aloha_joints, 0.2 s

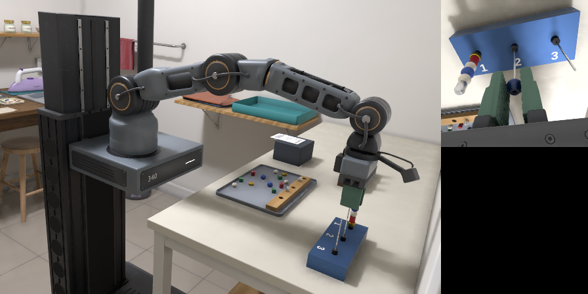R joints -2 65 37 0 78 2, 693 20 135, -1 0 -100, -1 -100 0, 17. Torso joints 495. Base. Camera 829 -760 477, -50 81 -32, 84 54 8
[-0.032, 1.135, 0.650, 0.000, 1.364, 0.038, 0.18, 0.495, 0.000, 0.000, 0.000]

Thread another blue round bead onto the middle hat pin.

[-0.032, 1.138, 0.661, 0.000, 1.348, 0.038, 0.12, 0.495, 0.000, 0.000, 0.000]
